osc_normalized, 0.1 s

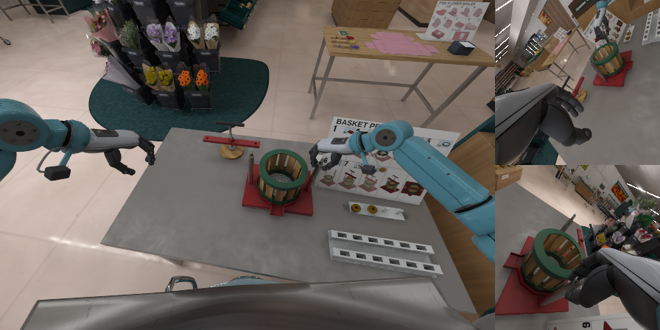R 472 -269 205, 2 3 -100, 67 74 3, 18, tips 14 29 125, 25 61 126, 7 62 125. L 417 267 312, 0 0 -100, -70 71 0, 34, tips 15 -22 124, 24 -72 125, 6 -72 125. Base. Head -3 53. Camera 112 -4 696, 60 -3 -80, -5 -100 0

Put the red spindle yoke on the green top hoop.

[0.000, 0.001, 0.097, 0.000, 0.000, 0.000, 0.33, 0.003, 0.006, 0.000, 0.000, 0.000, 0.000, 0.000, 0.000, 0.000, 0.000, 0.000, 0.000, 0.000, 0.000, 0.000, 0.29, 0.000, 0.000, 0.000, 0.000, 0.000, 0.000, 0.000, 0.000, 0.000, 0.000, 0.000, 0.000, 0.000, 0.000]
